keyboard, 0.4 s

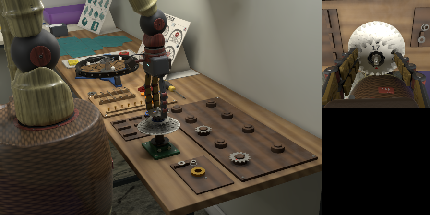R -41 537 1298, -1 100 0, 42 0 -91, 71. Camera 1487, -2 38 92, 100 6 0

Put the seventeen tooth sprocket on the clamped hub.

> a1 f5 s1 x6
